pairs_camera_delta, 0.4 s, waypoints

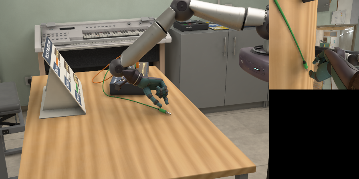R 117 57 1539, 53 81 -27, 72 -26 65, 13, tips 15 27 124, 15 67 125, 7 43 74, -10 40 66, -21 39 59. Base. Camera 615, -3 -94 -34

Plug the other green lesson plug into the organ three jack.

position x=+2 y=+26 z=+9 rotation rx=-0.3 ry=+3.0 rz=+1.5 grip=-4 thumb thumb_x=+0 thumb_y=+2 thumb_z=+0 index index_x=+0 index_y=-2 index_z=+0 middle middle_x=+0 middle_y=+0 middle_z=+0 little little_x=+0 little_y=+0 little_z=+0 | base forward=+0 left=+0 turn_left=+0.0
